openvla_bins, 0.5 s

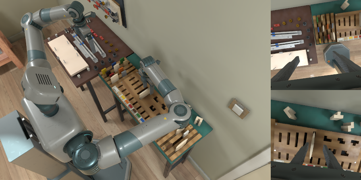R 84 -5 1326, 7 53 85, 60 65 -46, 55. L -297 -284 1302, 6 54 84, 60 66 -46, 128. Base. Camera 1200, -6 -53 -84

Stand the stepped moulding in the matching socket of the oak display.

200 149 97 136 123 97 110 128 128 128 128 128 128 255 128 128 128
